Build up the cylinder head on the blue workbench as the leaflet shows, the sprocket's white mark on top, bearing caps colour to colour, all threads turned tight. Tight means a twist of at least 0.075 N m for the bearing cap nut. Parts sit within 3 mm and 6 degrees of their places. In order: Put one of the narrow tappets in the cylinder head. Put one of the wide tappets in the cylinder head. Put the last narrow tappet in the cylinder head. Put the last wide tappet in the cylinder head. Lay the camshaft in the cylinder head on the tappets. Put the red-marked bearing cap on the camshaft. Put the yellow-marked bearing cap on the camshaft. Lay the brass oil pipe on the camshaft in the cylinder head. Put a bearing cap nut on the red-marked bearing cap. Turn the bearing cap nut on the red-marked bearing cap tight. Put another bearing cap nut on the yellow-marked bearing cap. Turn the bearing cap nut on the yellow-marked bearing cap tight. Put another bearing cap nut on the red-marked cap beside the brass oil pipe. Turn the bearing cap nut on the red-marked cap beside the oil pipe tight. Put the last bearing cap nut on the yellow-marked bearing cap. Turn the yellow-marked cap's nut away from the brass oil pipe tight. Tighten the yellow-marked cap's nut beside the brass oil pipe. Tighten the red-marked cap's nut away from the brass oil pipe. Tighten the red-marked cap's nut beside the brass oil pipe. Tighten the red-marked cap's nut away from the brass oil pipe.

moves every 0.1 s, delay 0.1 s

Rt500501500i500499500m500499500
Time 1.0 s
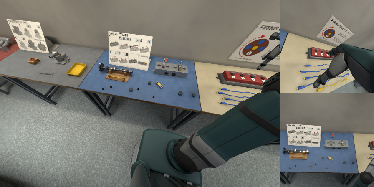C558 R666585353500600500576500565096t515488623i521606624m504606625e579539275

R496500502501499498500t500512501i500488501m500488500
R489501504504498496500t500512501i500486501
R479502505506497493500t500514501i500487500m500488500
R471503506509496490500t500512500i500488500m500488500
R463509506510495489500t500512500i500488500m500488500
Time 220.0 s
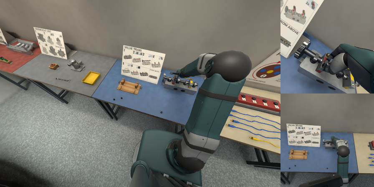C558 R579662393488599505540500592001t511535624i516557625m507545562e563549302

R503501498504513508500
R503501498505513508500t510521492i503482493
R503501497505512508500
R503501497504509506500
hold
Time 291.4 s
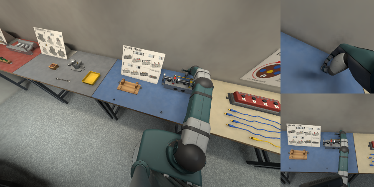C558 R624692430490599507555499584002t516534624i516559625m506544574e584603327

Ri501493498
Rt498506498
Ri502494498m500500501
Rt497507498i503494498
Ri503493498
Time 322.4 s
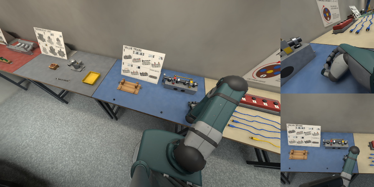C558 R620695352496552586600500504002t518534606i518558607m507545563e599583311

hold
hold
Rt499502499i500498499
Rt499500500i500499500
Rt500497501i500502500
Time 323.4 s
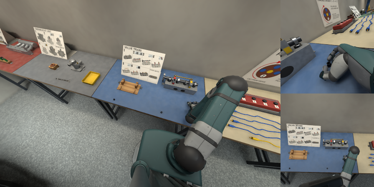C558 R620695352496552586600500504015t518526606i517568608m507545566e599583311

Rm499498509
R500501501m499500508
Rm500502506
Rm500502504
R500499501m500501503
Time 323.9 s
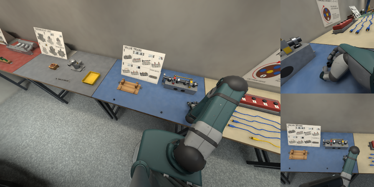C558 R620695352496552586600500504015t517526607i517569608m506543578e600583311

R500497501
R500492501
R499487500i500499500m500500498
R499488500
R500494500m500499498
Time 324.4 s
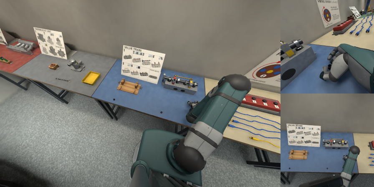C558 R620691352496552586600500504015t517526607i517568608m506544579e599580310

Rm500499498
Rm500499498
Rm500500498
R500499500498499499500
R500497500493497496500m500500499
R500496500489495494500m500501499
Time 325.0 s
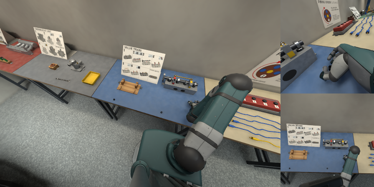C558 R620691352496553585600500505014t517526607i517568608m506543576e598578310

R500495499487493493500
R500495499486493493500
R500495499486492493500
R500496500486491494500
R500496500486491494500
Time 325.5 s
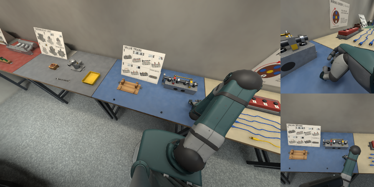C558 R620689351494571570598490518015t517526607i517568608m506544575e595569305

R500495500486491494500
R500495500486490494500
R499496500486490494500
R499496500487489494500
R500496500487489494500
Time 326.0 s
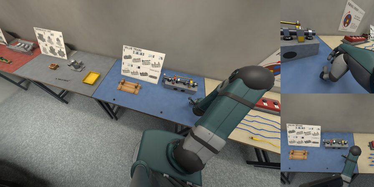C558 R620688350493587549592486538015t517526607i517568608m506544575e591560301

R500496500487489495500
R500496500487489495500
R500496500488488495500
R499496500488488495500
R499497500488488496500
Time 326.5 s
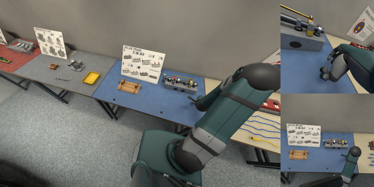C558 R620686349495596526580489558015t517526607i517568608m506544575e587555297

R500497500488488496500
R500497500489488496500
R499497500490489497500
R499497500492491497500
R500498500495494498500
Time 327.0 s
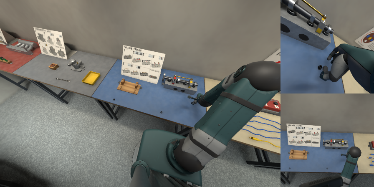C558 R620685349499600505565497576015t517526607i517568608m506544575e585552295

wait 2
R500500500500500500500
hold
Rt500499501i499501502
Rt501494509i498509511
Rt501481517i498523517
Rt500471515i498530513
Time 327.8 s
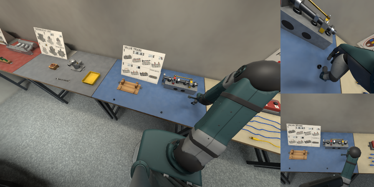C558 R620684348500600501561499579018t517524609i516571612m506544575e584551295

Rt500472508i500523505
Rt499480500
Rt498491498i501506498
Rt498496499
hold
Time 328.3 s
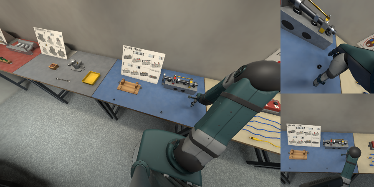C558 R620684348500600501561499579068t517490624i515602625m506544575e584551295

Rt499515501i500489500
Ri500488500
Rt500514501i500489500
Rt500511500i500489500
Rt500512500i500487500
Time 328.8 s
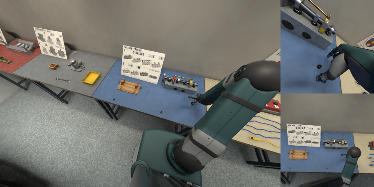C558 R620684348500600501561499579049t515503625i515590625m506544575e584551295

Rt500512500i500488500
Rt500510500i500488500
Rt500509500i500489500
Rt500508500i500495500
Rt500501500i500498500
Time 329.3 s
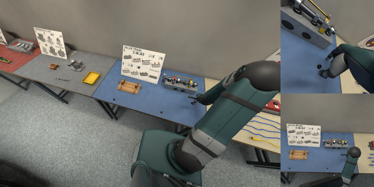C558 R620684348500600501561499579024t515519625i515572626m506544575e584551295

Rt500502499i500494499m500500499
Rt500503500i500497500
Rt500504499i500498499
Rt500503500i500501500
Ri500497500
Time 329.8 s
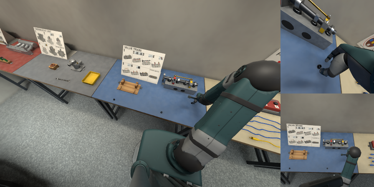C558 R620684348500600501561499579016t515525624i516567625m506544574e584551295

Rt500505499i500493499m500500498
Rt500501500i499500500m500500501
Rt500499500
hold
hold
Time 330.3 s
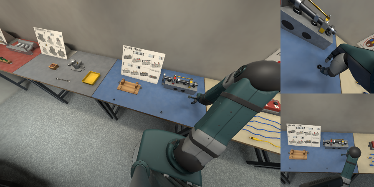C558 R620684348500600501561499579013t515527624i515566625m506544574e584551295

hold
R500506501
R500512502499499500500
R500516502
R500516501
R500513500
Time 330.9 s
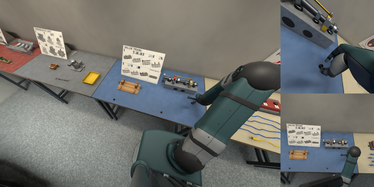C558 R620688349500600500560500580014t515526624i515566625m506544575e586554297

R500509500
hold
R500501500
Ri500501500
hold
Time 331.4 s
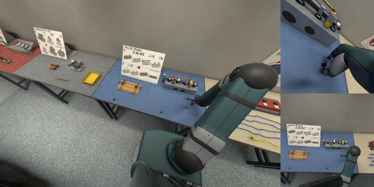C558 R620692349500600500560500580014t515526624i515566625m506544575e588557300

Rt500504500i500496500
Ri500497500
Rt500504500i500496500
Rt500504500i500496500
Ri500496500
Rt500503500i501496500
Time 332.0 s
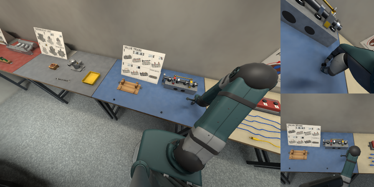C558 R620692349500600500560500580007t515531624i515563625m506544575e588557300

Rt500503500i501495500
Rt500503500
Rt500499500i500498500
Rt500503499i500496498m500500499
Rt500507498i501492497m500500497
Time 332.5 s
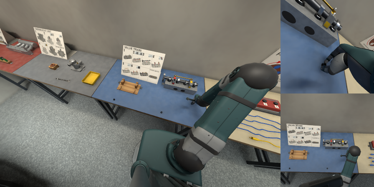C558 R620692349500600500560500580004t515533624i516560626m506544575e588557300

Rt501510497i502491497
Rt501510497m500500497
Rm500500497
Ri501491497m500500497
Rm500500497
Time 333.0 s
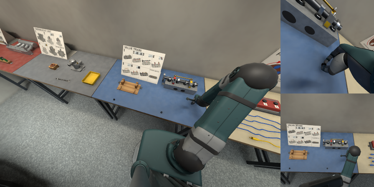C558 R620692349500600500560500580001t516534624i517558625m506544570e588557300

Rm500500497
hold
R500498500m500500497
R500495500
R500492500m500500497
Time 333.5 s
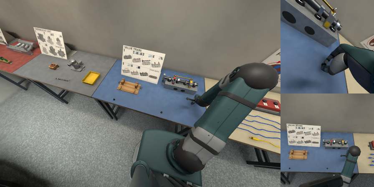C558 R620692349500600500560500580002t516534624i516558625m506544566e587557299

R500491500
R500494500
hold
hold
R500489502501500500500
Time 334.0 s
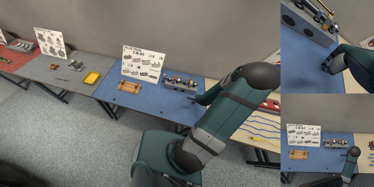C558 R620689349500600500560500580002t516534624i516558625m506544564e586555298

R500478504502500499500
R501470510506499496500
R501468517510498492500
R501469522513497490500
R500472523514497490500
